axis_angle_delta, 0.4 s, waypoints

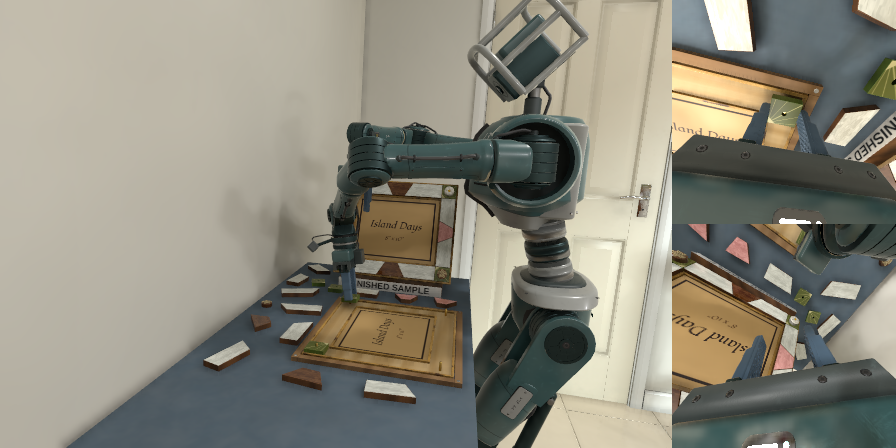R 457 -86 239, 0 0 -100, 73 68 0, 54. L 431 68 37, -17 5 -98, -1 -100 -5, 39. Base. Camera 179 1204 430, 25 -95 -18, -97 -26 4

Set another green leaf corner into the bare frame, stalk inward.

right position: 0.0 0.0 0.0
left position: 0.1 -0.1 -0.8; rotation: -0.87 -0.49 -0.11 0.4; gripper: 3.0
base: 0.0 0.0 0.0
